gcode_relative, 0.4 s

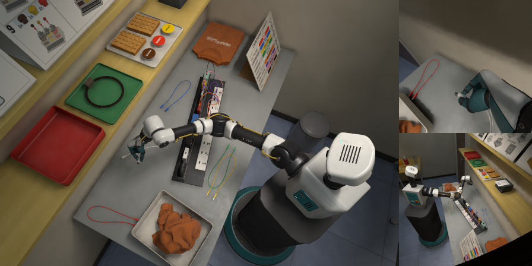R 491 -608 225, 24 41 -88, 55 -80 -22, 0, tips 17 36 125, 16 54 126, 6 44 66, -10 42 58, -21 41 53. Base. Camera 555 -106 1352, -29 -34 -89, -79 62 2

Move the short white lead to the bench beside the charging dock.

G91 G1 X0.6 Y-0.3 Z37.5
